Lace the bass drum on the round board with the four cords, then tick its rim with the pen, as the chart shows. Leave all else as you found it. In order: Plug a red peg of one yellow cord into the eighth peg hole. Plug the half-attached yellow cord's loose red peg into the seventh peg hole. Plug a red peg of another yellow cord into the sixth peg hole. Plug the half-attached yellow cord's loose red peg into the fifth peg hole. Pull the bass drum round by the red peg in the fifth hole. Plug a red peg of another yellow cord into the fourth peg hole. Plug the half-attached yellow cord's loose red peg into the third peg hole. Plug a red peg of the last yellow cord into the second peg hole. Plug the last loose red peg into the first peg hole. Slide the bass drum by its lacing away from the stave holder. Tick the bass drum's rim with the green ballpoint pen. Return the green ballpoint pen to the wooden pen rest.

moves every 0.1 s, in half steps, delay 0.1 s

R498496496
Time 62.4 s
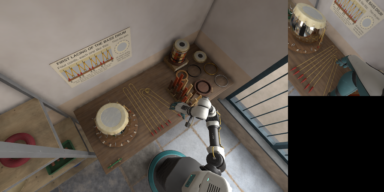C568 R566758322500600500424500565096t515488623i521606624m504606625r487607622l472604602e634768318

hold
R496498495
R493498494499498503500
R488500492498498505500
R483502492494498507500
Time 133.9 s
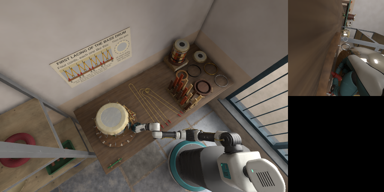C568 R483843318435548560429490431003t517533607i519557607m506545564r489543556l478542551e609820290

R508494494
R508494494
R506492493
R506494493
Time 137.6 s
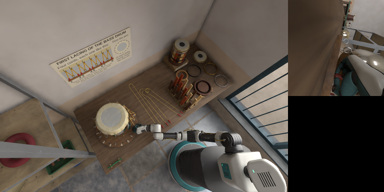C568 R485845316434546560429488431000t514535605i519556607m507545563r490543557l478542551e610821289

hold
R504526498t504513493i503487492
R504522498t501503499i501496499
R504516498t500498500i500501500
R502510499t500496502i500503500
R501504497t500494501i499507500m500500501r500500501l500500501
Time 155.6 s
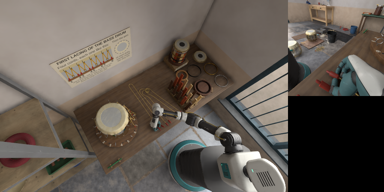C568 R543852311542585469441500419006t518530606i518558607m506543574r490540566l478539559e609804321

Ri500500501
Rt500503500i501498499m500500499
Rt500508498i501494497m500500497r500500497l501501498
Rt500510496i501492495
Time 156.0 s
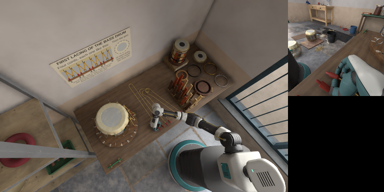C568 R543852312542585469441500420005t518530606i519556607m506543574r490540566l478539559e609804321

Rt500509496i501491495m500500497r500500497l501501497
Rt500508497m500500497r500500497l501500498
Ri502490496m500500497l500500498
Rt500508497m500500497r500500497l500500498
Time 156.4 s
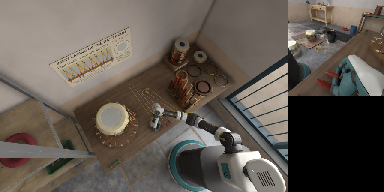C568 R543852312542585469441500420002t518533606i519556607m506544570r490540562l479540556e609804321

hold
Rm500500497r500501497l500501498
hold
Rt500509496i501489494m500500497r500501497l500501498
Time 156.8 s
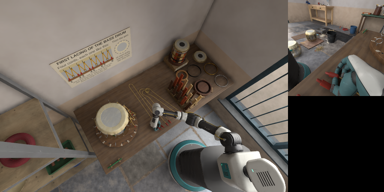C568 R543852312542585469441500420002t518534606i519556608m506544567r490541559l478540554e609804321

R506500498
R506496498m500501498r500501498l500501498
R506490498
R504478498
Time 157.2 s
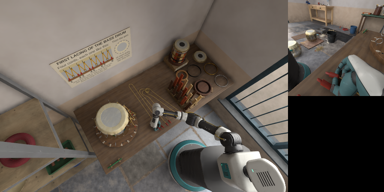C568 R543852312542585469441500420002t517534606i518556608m506544564r490542556l478542552e610804321

R504464498t501506497i502491496m500501499r500502499
R504452498t501503498i501493497
R504448498r500501500
R502456499
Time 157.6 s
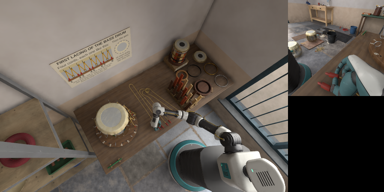C568 R543845312542585469441500420003t518534606i518557609m506545563r490543555l478542551e611802325

R501470497m500500501
R501484497
hold
hold
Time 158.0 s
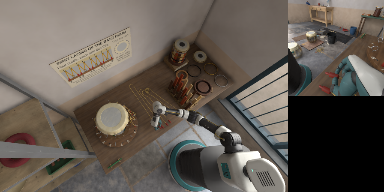C568 R543840312543585469441500420003t518533606i518557609m506545564r490543556l478542551e611802326

hold
R495492498505500507500
R484488498510498513500
R472482497517498523500
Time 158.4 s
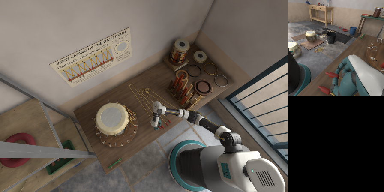C568 R541840312539588472441500419003t518533606i518557609m506545564r490543556l478542551e612802326

R465478495520498531500
R463472494523498534500
R463470494523496534500
R461470495523496534500
